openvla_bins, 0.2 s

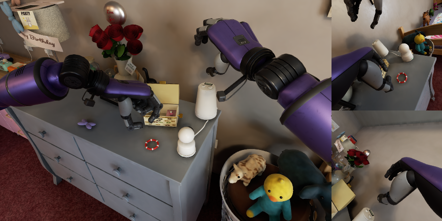R 153 -209 782, -17 2 99, -31 -95 -3, 90, tips 26 24 218, 37 140 220, 7 140 219, -22 141 213, -48 144 191. L -80 55 853, 23 79 57, -86 44 -26, 10, tips 29 -55 196, 30 -106 198, 11 -76 130, -17 -71 116, -37 -68 104. Camera 644, -6 -79 -61

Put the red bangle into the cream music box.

129 127 128 128 128 128 136 128 128 128 128 128 128 128 128 128 128 128 128 128 128 128 142 140 122 135 139 155 10 128 127 129 128 128 128 128 127 128 128 129 128 128 128 128
